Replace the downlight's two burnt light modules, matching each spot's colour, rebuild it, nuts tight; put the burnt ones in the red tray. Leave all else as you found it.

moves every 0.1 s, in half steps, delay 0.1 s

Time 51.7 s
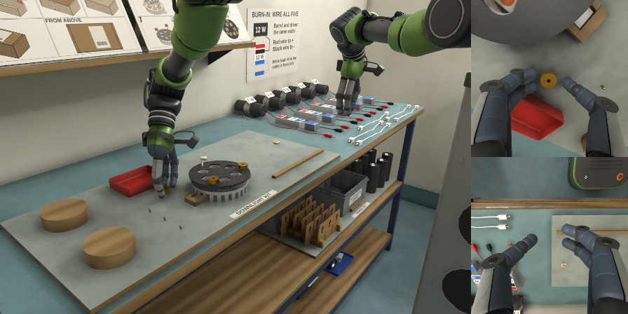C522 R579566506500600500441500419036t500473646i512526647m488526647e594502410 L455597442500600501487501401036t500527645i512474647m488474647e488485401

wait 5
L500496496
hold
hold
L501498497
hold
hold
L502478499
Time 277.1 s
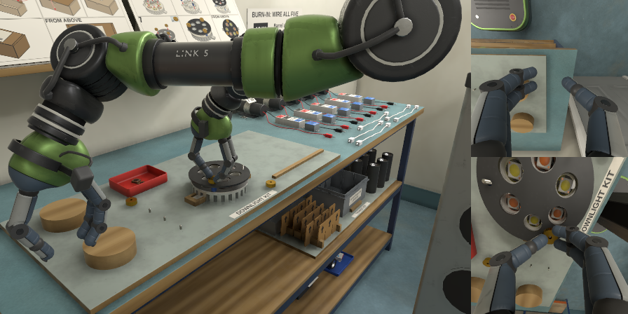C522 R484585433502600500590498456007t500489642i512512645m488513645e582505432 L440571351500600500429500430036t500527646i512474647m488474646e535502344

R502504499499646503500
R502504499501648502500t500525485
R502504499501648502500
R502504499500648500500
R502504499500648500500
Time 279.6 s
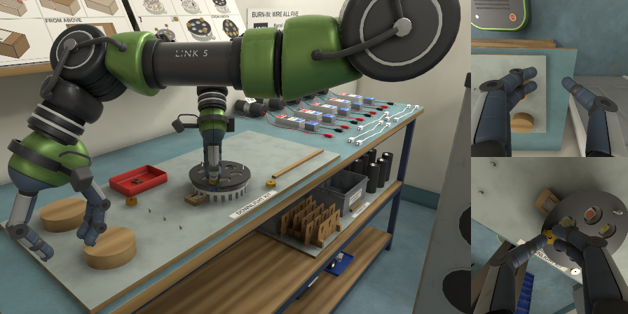C522 R484585433499600503496497600007t500488642i512512646m488513646e565502436 L440571351500600500429500430036t500527646i512474647m488474646e535502344

R502504495499558498500
R502504495497558499500
R503504496498558501500
R503504496498558501500
R502504495498554501500
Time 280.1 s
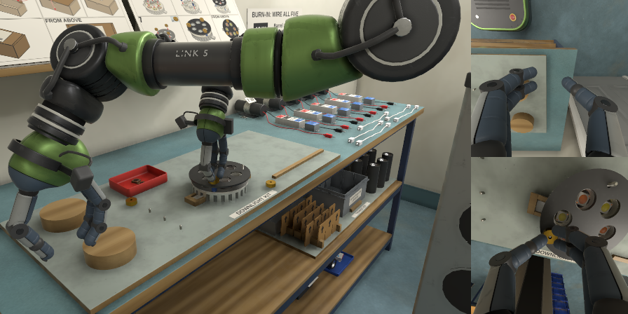C522 R484585433500600503534497594007t500489642i512512646m488513646e571503435 L440571351500600500429500430036t500527646i512474647m488474646e535502344

R502504495498544501500
R502504495498534501500
R500504496497526499500
R500504496497522499500
R500504496497522499500
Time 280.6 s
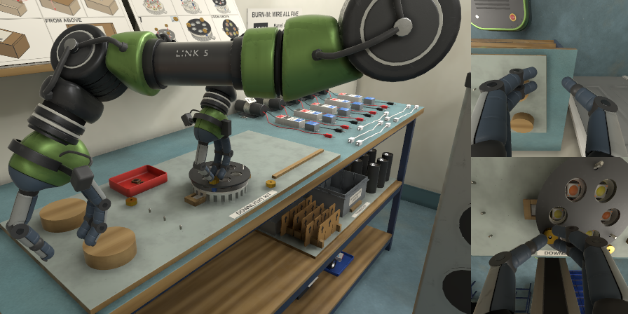C522 R484585433501600502557498582007t500489642i512512646m488513646e576504434 L440571351500600500429500430036t500527646i512474647m488474646e535502344

R500504496498522501500
R500504496498522501500
R500504496498522501500
R500500500500498500500
hold
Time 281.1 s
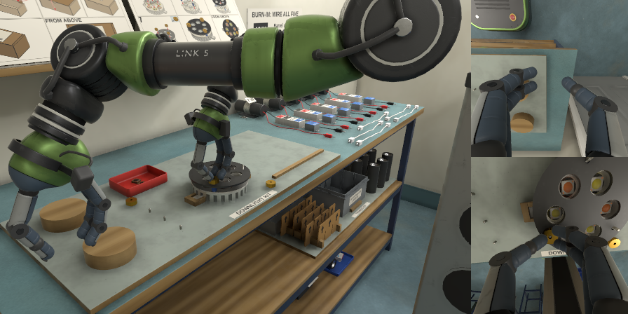C522 R484585433500600503566498575007t500489642i512512646m488513646e577504434 L440571351500600500429500430036t500527646i512474647m488474646e535502344

hold
hold
hold
R502500499500500500500
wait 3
R502500499500500500500
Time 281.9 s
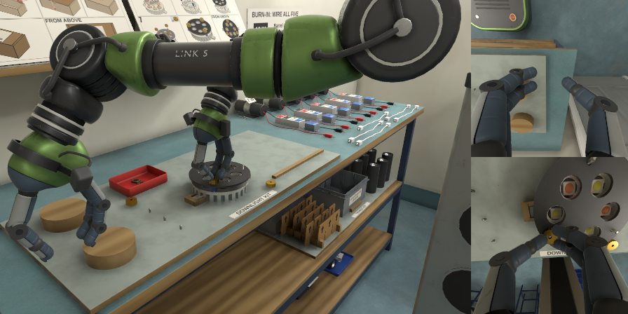C522 R484585433500600503563497578007t500488642i512512646m488513646e577504434 L439571351500600500429500430036t500527646i512474647m488474646e535502344

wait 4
Rt500523487i500479489m500477489
Rt500510495i500491495m500490495
R500498500497502499500t500493502i500507500m500506500
Rt500485504i500514501m500513501
Rt500482504i500516501m500515501
Rt500483503i500512501m500512501
Rt500494501i500505501m500505501
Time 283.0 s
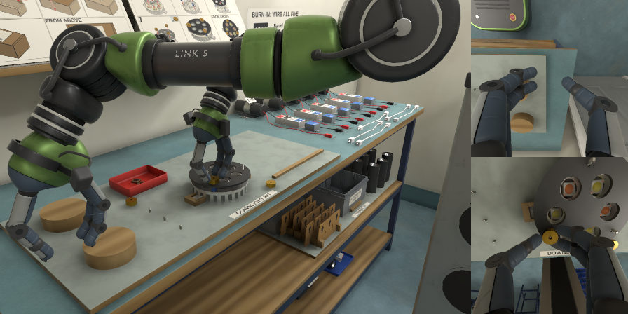C522 R484585433500600503563498577028t500477645i512522646m488522646e577504434 L439571351500600500429500430036t500527646i512474647m488474646e535502344

Rt500501500i500501500m500501500
Rt500503500m500499500
Ri500499500
R502494499
R502484499
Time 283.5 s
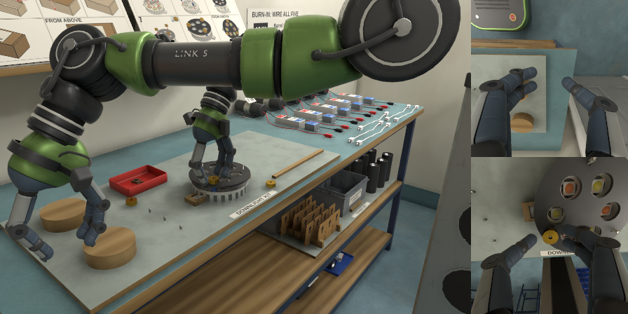C522 R484585433501600502563498577037t500473646i512526646m488527647e577504434 L439571351500600500429500430036t500527646i512474647m488474646e535502344

R502476499
R504472498
R504476498
hold
R503492501
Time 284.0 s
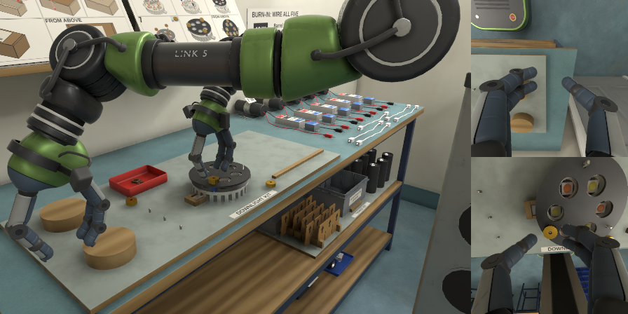C522 R484581433501600502563498577036t500473646i512526647m488526647e578504434 L439571351500600500429500430036t500527646i512474647m488474646e535502344

hold
hold
hold
R502478499 L504498516500488500500
R506456503500496500500 L506498537500474500500
R522448529500474500500 L508498571500452500500
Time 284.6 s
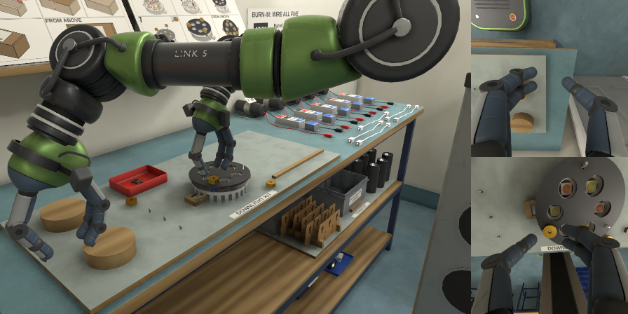C522 R484580433501600502563498577036t500473646i512526647m488526647e578504434 L440571351500600500430500429036t500527646i512474647m488474646e535503344

R542454559501448502500 L509500595501436502500
R562472589503422505500 L512500618506420508500
R575486605504408512500 L514500630512410514500
R583496615508398516500 L518498637519404519500
R588500616515396519500 L522498637525402518500
